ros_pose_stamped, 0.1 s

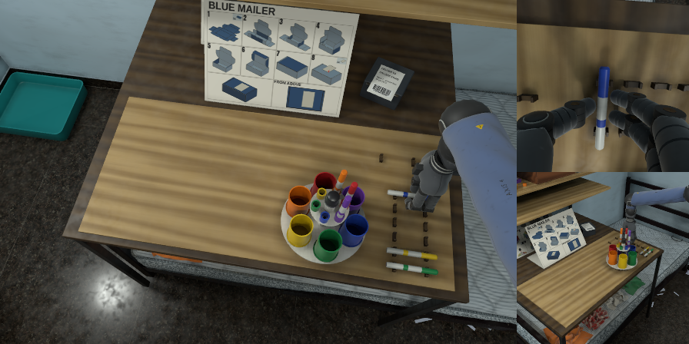R 998 -399 814, 0 0 -100, -100 -10 0, 18, tips 0 -21 177, 15 19 178, -15 19 178. Base. Camera 491 -112 1797, 43 13 -90, 26 -97 -1
pose: {position: {x: 0.9980, y: -0.3985, z: 0.8145}, orientation: {x: -0.741, y: 0.671, z: 0.000, w: 0.001}}
gripper: {position: 0.0179}
thumb: {thumb_x: 0.0000, thumb_y: -0.0211, thumb_z: 0.1770}
index: {index_x: 0.0152, index_y: 0.0192, index_z: 0.1783}
middle: {middle_x: -0.0152, middle_y: 0.0193, middle_z: 0.1780}
base: {forward: 0.0000, left: 0.0000, turn_left: 0.000}

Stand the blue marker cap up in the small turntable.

pose: {position: {x: 0.9982, y: -0.3987, z: 0.8146}, orientation: {x: -0.741, y: 0.671, z: 0.000, w: 0.001}}
gripper: {position: 0.0088}
thumb: {thumb_x: 0.0000, thumb_y: -0.0156, thumb_z: 0.1770}
index: {index_x: 0.0152, index_y: 0.0137, index_z: 0.1783}
middle: {middle_x: -0.0152, middle_y: 0.0148, middle_z: 0.1780}
base: {forward: 0.0000, left: 0.0001, turn_left: 0.000}
